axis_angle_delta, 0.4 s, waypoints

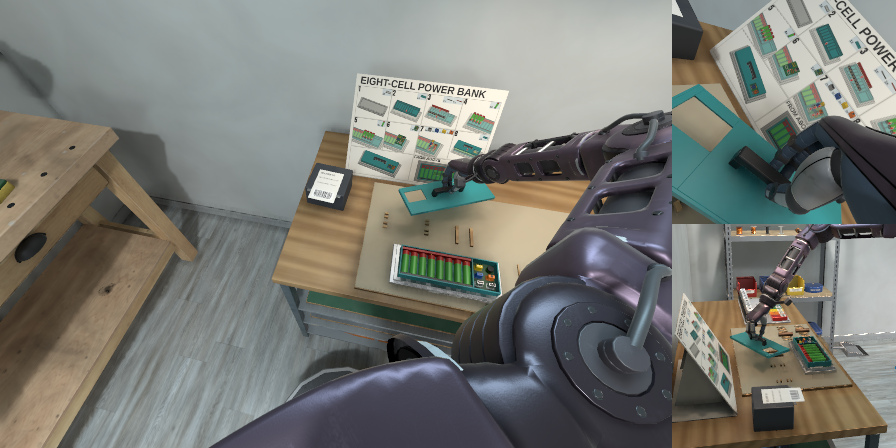R 418 -542 123, -1 0 -100, 96 -27 -1, 9, tips 12 28 105, 20 49 106, 5 50 105, -8 35 48, -18 34 43. Base. Camera 113 -36 709, 49 -25 -84, -46 -89 0

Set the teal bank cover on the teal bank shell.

position: -0.7 0.0 0.1; rotation: 0.04 0.04 1.00 9.6; gripper: 0.0; thumb: 0.1 1.4 -0.5; index: -0.2 -0.8 -0.3; middle: -0.1 -0.5 -0.2; ring: 0.0 0.0 0.0; little: 0.1 -0.1 0.1
base: 0.0 0.0 0.0
